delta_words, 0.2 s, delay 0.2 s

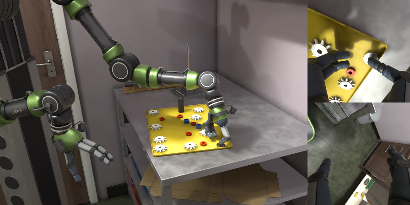R -227 531 771, 54 82 -18, 78 -57 -26, 126, tips 0 -75 146, 12 74 147, -12 74 147. L 200 621 1032, -3 100 6, 40 6 -91, 36, tips 0 27 129, 12 -26 130, -12 -26 130. Base. Camera 1435, -3 39 92, 100 7 0

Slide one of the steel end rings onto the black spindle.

R right 0i500500500m500500500 L left 2 down 5 away 12 tipaway 0 close 1t500500500i500500500m500500500 B500500500
